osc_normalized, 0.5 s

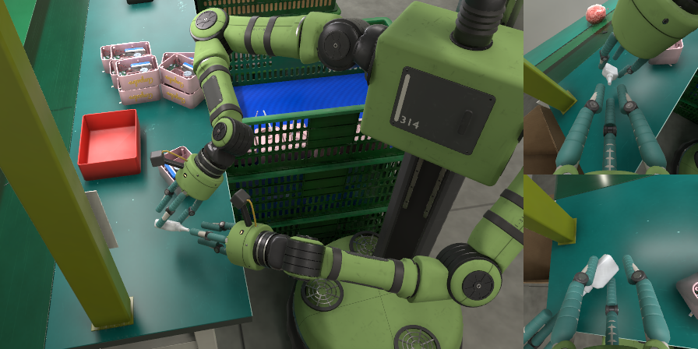R 443 -397 87, 58 -35 -73, -37 -92 15, 42. L 445 -297 110, 8 -94 -34, -98 -14 16, 23. Camera 829 108 867, -56 -39 -73, -56 83 0

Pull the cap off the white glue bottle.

[0.000, 0.000, 0.000, 0.000, 0.000, 0.000, 0.24, -0.002, -0.020, -0.004, 0.000, 0.000, 0.000, 0.56]
